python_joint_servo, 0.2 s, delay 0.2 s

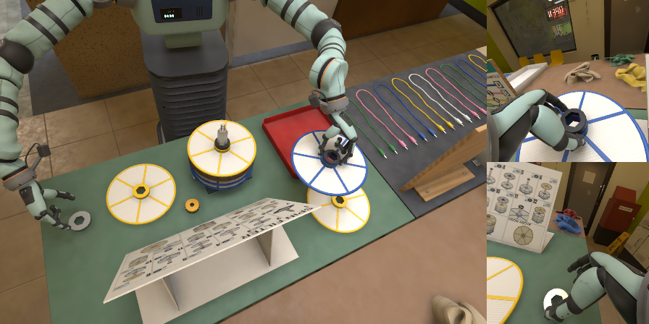R joints 51 64 -38 62 114 -52 20, 640 -394 73, 5 50 -87, 100 -9 0, 46, tips 13 -1 105, 13 79 105, 5 36 62. L joints 69 52 -38 80 65 -89 117, 703 272 207, 36 -35 -87, -69 -72 0, 26, tips 12 -13 104, 13 -66 105, 5 -37 53. Torso joints 219. Base. Camera 1002 -94 772, -50 21 -84, 27 96 9
right.servo_j([0.884, 1.115, -0.667, 1.082, 1.995, -0.905, 0.345])
right.gripper.move(0.046)
right.move_thumb(0.013, -0.001, 0.105)
right.move_index(0.013, 0.079, 0.105)
right.move_middle(0.005, 0.036, 0.062)
left.servo_j([1.203, 0.903, -0.663, 1.399, 1.140, -1.547, 2.040])
left.gripper.move(0.026)
left.move_thumb(0.012, -0.013, 0.104)
left.move_index(0.013, -0.066, 0.105)
left.move_middle(0.005, -0.037, 0.053)
torso.move(0.219)
base.move(0.000, 0.000, 0.000)

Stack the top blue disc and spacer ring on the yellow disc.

right.gripper.move(0.047)
right.move_thumb(0.013, -0.002, 0.105)
right.move_index(0.013, 0.080, 0.105)
left.servo_j([1.135, 0.820, -0.697, 1.127, 0.930, -1.270, 1.949])
left.gripper.move(0.011)
left.move_thumb(0.013, -0.033, 0.100)
left.move_index(0.015, -0.046, 0.101)
left.move_middle(0.005, -0.038, 0.053)
